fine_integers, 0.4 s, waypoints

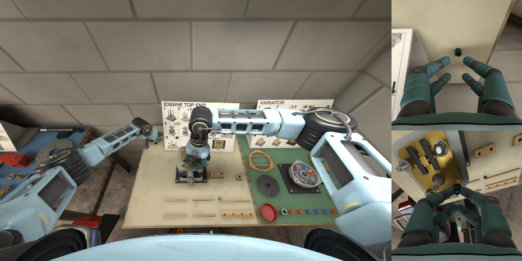R 353 -1 1025, -16 5 -99, -32 -95 0, 7, tips 18 -11 131, 19 13 131, -19 6 129, -19 -5 129. L 604 257 845, 34 -2 -94, 6 100 0, 22, tips 19 19 131, 19 -19 131, -19 -19 131, -19 19 131. Base. Head 0 52. Camera 130 2 1525, 62 0 -79, 0 -100 0
35303,-106,102489,-30617,5036,2617,724,1826,-1089,13122,1857,1255,13111,-1857,607,12918,-1857,-506,12901,60443,25678,84475,855,27939,-125,2160,1851,1884,13098,1857,-1896,13118,-1857,-1924,13111,-1857,1881,13107,0,0,0,-10,9010

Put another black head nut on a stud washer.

36704,893,102489,-23164,19398,1969,0,1836,226,12515,1857,-517,12327,-1857,-595,12317,-1857,695,12300,60522,25710,84418,967,28023,-126,2208,1851,1888,13102,1857,-1884,13123,-1857,-1912,13117,-1857,1943,13134,24,11,-1,20,8963
